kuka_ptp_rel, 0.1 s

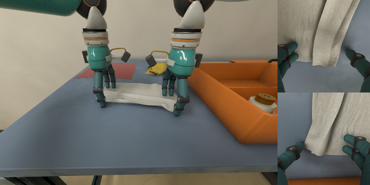R joints 89 47 -86 100 87 -75 71, 446 -100 16, 1 0 -100, 100 2 1, 73, tips 0 -46 146, 12 45 146, -12 44 146. L joints 81 42 -72 89 -98 85 -116, 487 106 16, 0 0 -100, -100 -2 0, 91, tips 0 52 146, 12 -56 146, -12 -57 146. Torso joints 482. Base. Head 0 32. Camera 197 0 199, 85 0 -53, 0 -100 0

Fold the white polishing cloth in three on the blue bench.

R: GRIP(73.2)
L: PTP_REL {A1 0.08, A2 -0.19, A3 -0.01, A4 -0.53, A5 0.05, A6 -0.01, A7 -0.33}
L: GRIP(88.8)
L: SET_index({index_x 0.0, index_y 1.2, index_z 0.5})
L: SET_middle({middle_x 0.0, middle_y 1.1, middle_z 0.5})
